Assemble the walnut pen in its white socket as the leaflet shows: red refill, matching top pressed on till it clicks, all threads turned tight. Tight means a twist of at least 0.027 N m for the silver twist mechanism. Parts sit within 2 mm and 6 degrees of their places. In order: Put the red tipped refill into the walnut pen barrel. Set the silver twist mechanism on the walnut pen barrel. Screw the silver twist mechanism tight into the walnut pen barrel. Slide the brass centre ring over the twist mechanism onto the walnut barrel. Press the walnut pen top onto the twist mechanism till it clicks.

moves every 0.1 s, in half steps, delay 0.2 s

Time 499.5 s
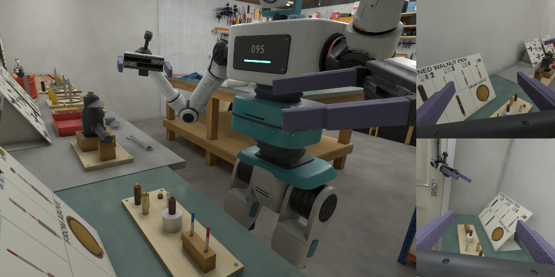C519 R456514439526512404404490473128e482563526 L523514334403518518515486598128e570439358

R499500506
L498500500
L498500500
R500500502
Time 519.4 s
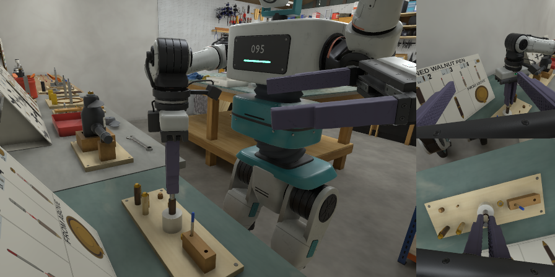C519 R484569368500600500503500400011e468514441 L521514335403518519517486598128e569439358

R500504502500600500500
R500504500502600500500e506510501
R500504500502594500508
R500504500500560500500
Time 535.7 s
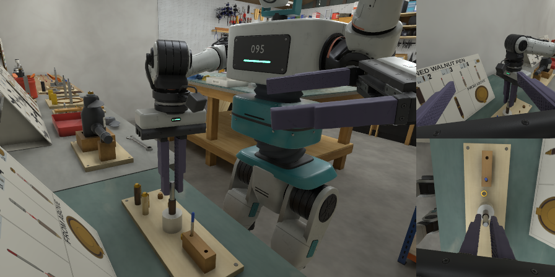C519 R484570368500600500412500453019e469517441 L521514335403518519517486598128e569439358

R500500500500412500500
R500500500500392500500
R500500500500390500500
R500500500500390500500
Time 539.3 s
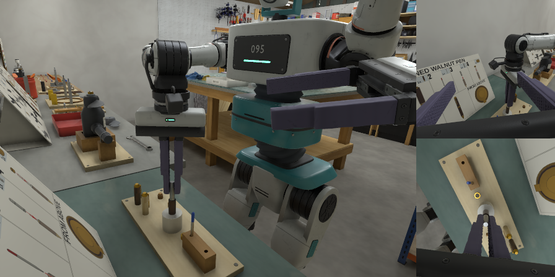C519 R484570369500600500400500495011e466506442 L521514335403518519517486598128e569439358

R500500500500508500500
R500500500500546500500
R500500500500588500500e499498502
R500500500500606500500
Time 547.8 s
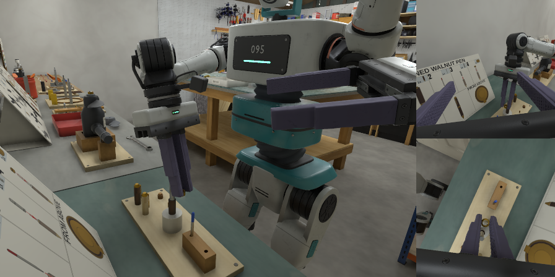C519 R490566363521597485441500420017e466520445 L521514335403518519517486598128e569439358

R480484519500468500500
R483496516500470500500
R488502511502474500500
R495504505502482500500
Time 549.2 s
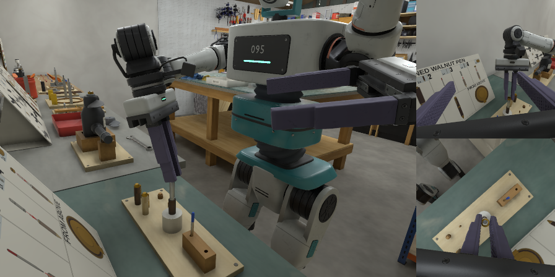C519 R485563368526596494475500403017e464516445 L521514335403518519517486598128e569439358

R500522500
R500528500
R500530500e499508504
R500526500
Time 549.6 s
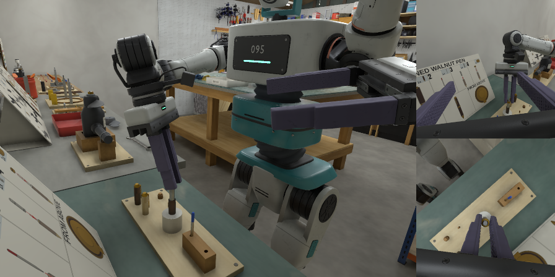C519 R485567368526596494475500403017e464518446 L521514335403518519517486598128e569439358

R500522500
R500518500
R500510500
hold
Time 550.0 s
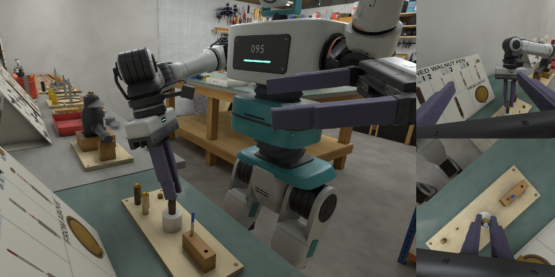C519 R485573368526596494475500403017e464520447 L521514335403518519516486598128e569439358

hold
R500498500500500500513
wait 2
R500500500
hold
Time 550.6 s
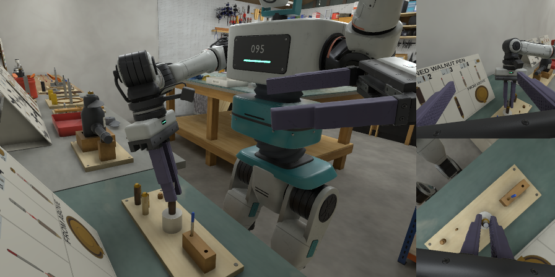C519 R485573368526596493475500403017e464521447 L521514335403518519517486598128e569439358

R500494500
R500484500
R500472500498496500500
R500464500495488503500
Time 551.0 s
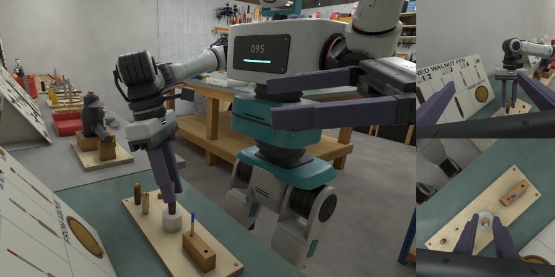C519 R485572368526596493475500403030e464520447 L521514335403518519517486598128e569439358

R498462500485466508500
R497464503475440514500
R491470506468418522500
R489474507464404529500e471492534
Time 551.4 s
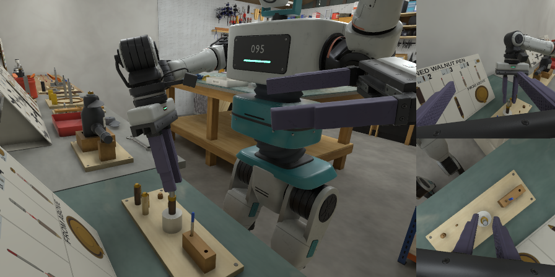C519 R485565368523597490493491401030e462518449 L521514335403518519517486598128e569439358

R488480509465398535500e468490540
R487486513468396538500e469490542
R486492518471398542500
R483498523474398545500
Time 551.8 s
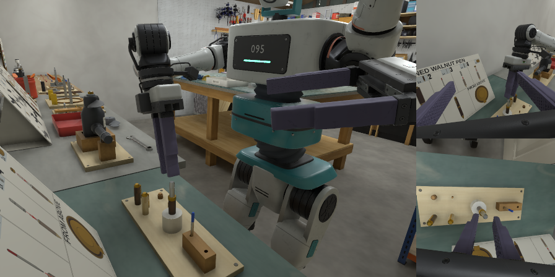C519 R483560370514597478555474421030e457516455 L521514335403518519517486598128e569439358

R482504527478400548500
R480508529481402552500
R477514534485402557500
R476518537486404561500e475492569
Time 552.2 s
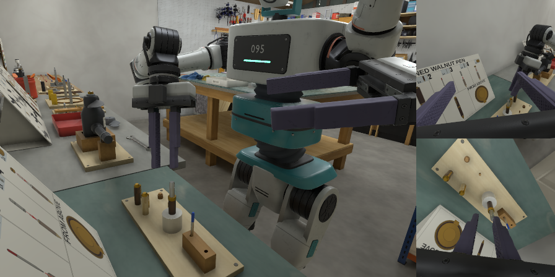C519 R479559374503593464599492487030e450516466 L521514335403518519517486598128e569439358

R474522539490406562500e478486571
R472524539493408565500
R472528539496410571500
R474530539499412574500
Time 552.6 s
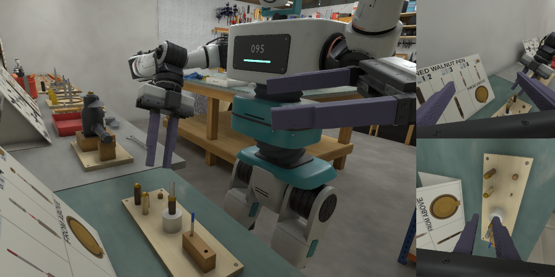C519 R473564383491586451569542560030e444514484 L521514335403518519517486598128e569439358

R474532537501414576500
R473534535504418579500
R476534530509422582500
R479532523511424584500e498482525
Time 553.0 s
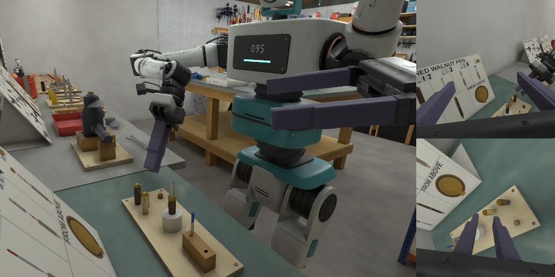C519 R468569390481578441499560580030e442512495 L521514335403518519517486598128e569439358

R481528515513430583500
R485524508512438577500
R490516502510456559500
R494510499507474537500
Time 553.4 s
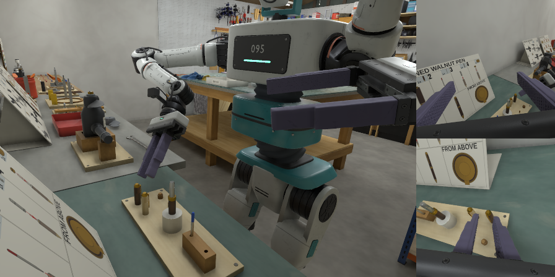C519 R463577395470566431421523557030e442509501 L521514335403518519517486598128e569439358

R498504499504488518500
hold
hold
R497504495500500500500
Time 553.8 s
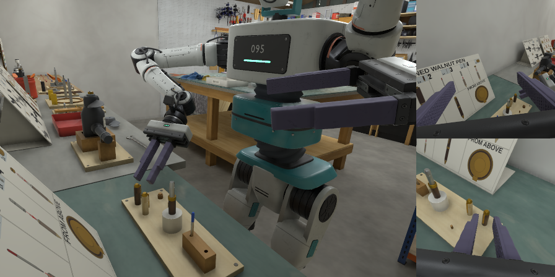C519 R462579395467561428409500542030e442509500 L521514335403518519516486598128e569439358

R495510489
R494516485
R492518481
R490518482
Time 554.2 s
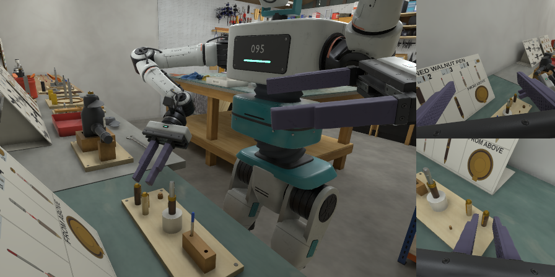C519 R461580394467561428409500542030e442510498 L521514335403518519516486598128e569439358

R490518482
R492518481
R492518483
R495514487
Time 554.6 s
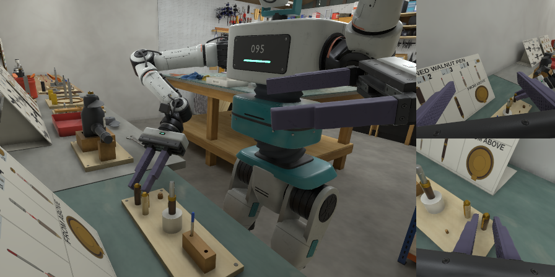C519 R459584390467561428409500542030e442512496 L521514335403518519516486598128e569439358

R498508490
hold
hold
R498500500500500500470
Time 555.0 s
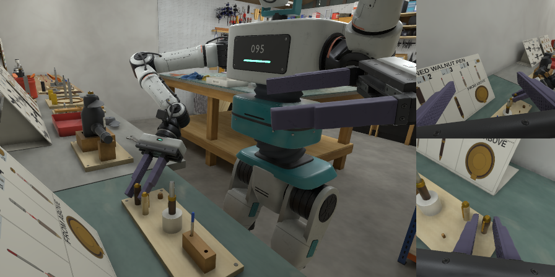C519 R458587387467561428409500542030e443514493 L521514335403518519516486598128e569439358

hold
hold
hold
hold
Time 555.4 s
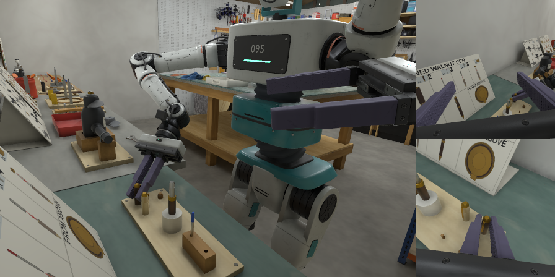C519 R458587387467561428409500542015e443514493 L521514335403518519517486598128e569439358

hold
R500486500
R500470500
R501452498500502500500
R507438494
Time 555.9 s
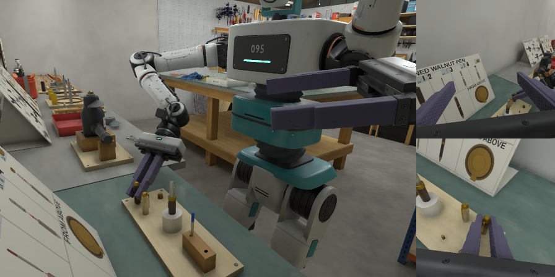C519 R457585387467561428409500542015e442513493 L521514335403518519517486598128e569439358

R517434486500502500500
R529436473500504500500
R542444459
R556450448500504500500
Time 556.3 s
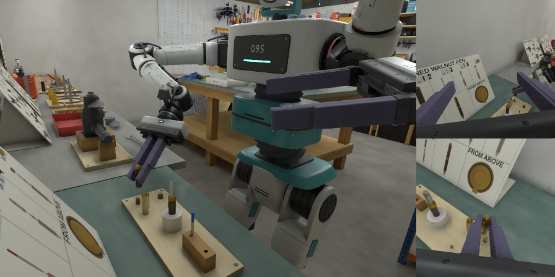C519 R460572385466561428410500543015e442506492 L521514335403518519517486598128e569439358

R561454443500504500500e521476405
R562458442500504500500
R556466448500504500500
R547474456500504500500
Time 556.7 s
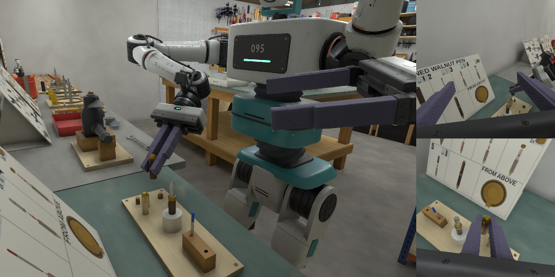C519 R472561374464561430411500546015e445500475 L521514335403518519516486598128e569439358

R533488468
R522500480498502500500
R510502491
hold
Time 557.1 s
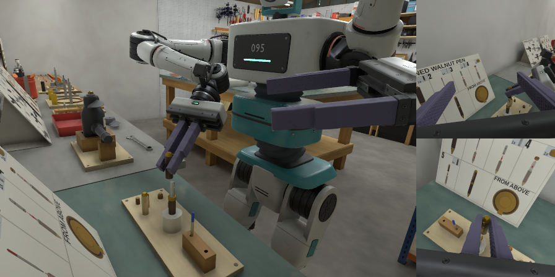C519 R481557366462561431413500548015e451498461 L521515335403518519516486598128e569439358

hold
R500508500
R500514500502500500500
R500514500
R500514500
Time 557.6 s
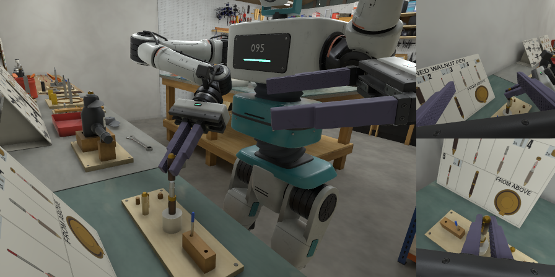C519 R482558365462561431413500549015e452499459 L521514335403518519517486598128e569439358

R500520500
R500524500
R500526500
R500526500
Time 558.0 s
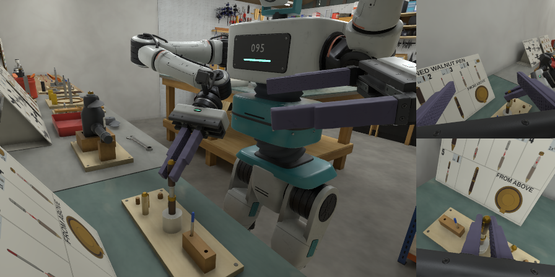C519 R482562365462562431413500549015e452502458 L521514335403518519517486598128e569439358

R500528500
R500528502
R500526502
R500532502
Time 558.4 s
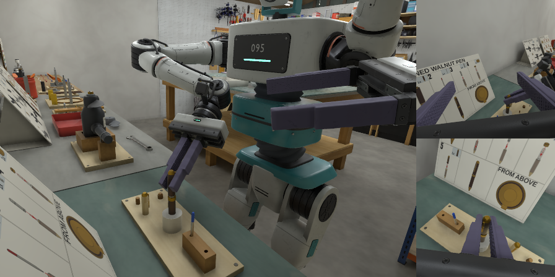C519 R482567365461561431413500549015e453505458 L521514335403518519517486598128e569439358

hold
hold
hold
R499516504
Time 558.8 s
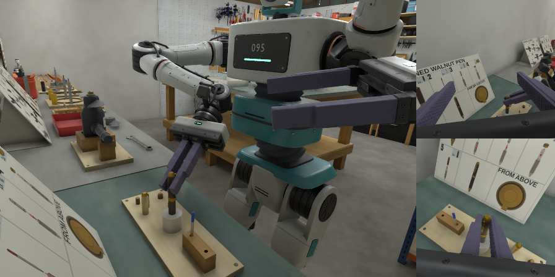C519 R482567365461559430413500549015e453506458 L522514335403518519517486598128e569439358

R499506504505500497523
R500504502
hold
hold
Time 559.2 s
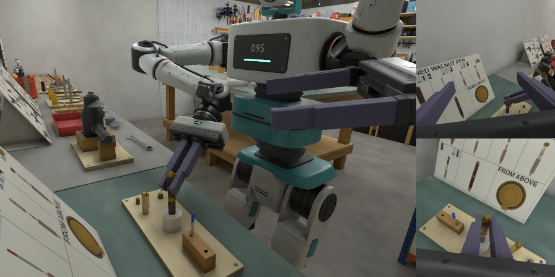C519 R482567365461560430413500549015e453506458 L521515335403518519517486598128e569439358

R500500502
R500498500502500500500
R500498502
R505490513
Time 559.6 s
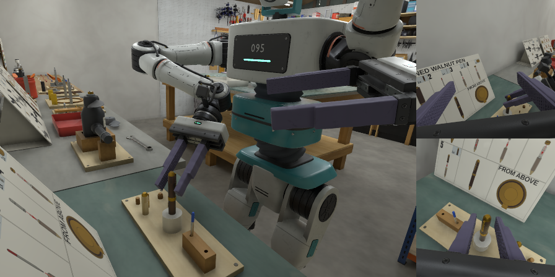C519 R482568365461561431413500549038e453505458 L521514335403518519517486598128e569439358

R512478526
R521462538
R529452547500500500516
R531444552
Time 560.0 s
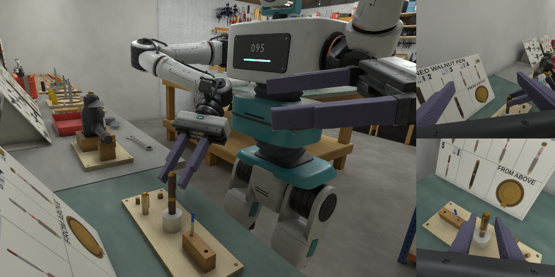C519 R485563370462561431413500549038e452503459 L521514335403518519517486598128e569439358

R529440553500500500522
R528438551
R527440547
R521454536
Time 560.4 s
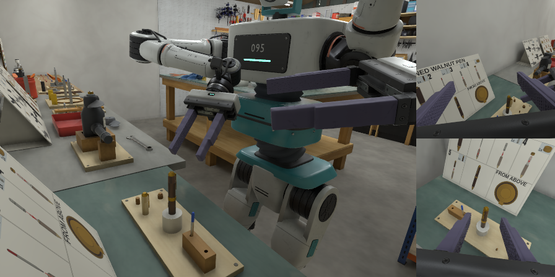C519 R491552380462561431412500548060e451498461 L521514335403518519517486598128e569439358

R514470523
R505484511
hold
hold
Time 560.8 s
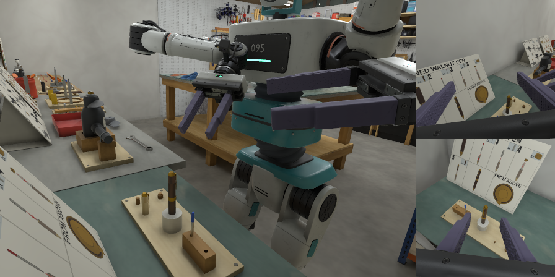C519 R495543387462561431412500548060e451491462 L521514335403518519517486598128e569439358

hold
hold
hold
hold
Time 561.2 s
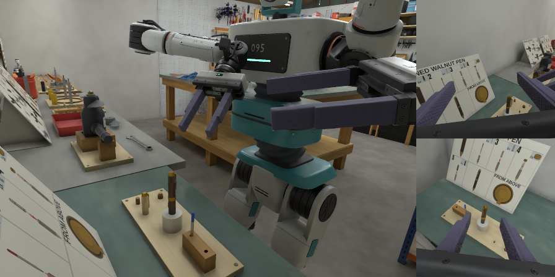C519 R495542387462561431412500548060e451491462 L521514335403518519516486598128e569439358

hold
hold
hold
hold
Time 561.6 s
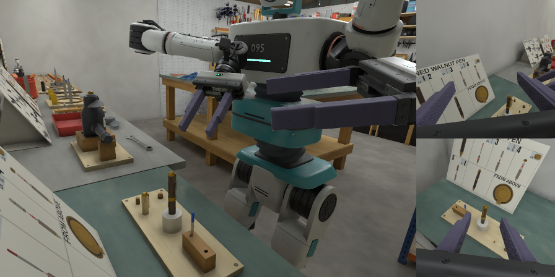C519 R495542387462561431412500548060e451491462 L521514335403518519517486598128e569439358

done
